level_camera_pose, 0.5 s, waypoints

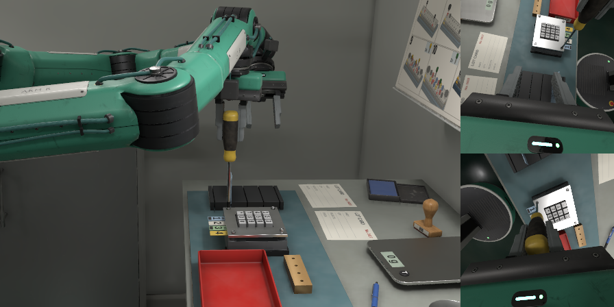R 10 347 1186, -1 100 -3, 99 0 -14, 29. L 83 362 1343, 6 72 -70, -100 0 -8, 52. Base. Camera 559, 1 31 95, 100 -3 0
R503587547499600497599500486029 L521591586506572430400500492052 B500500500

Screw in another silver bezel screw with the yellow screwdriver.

R503587547498600498523499403019
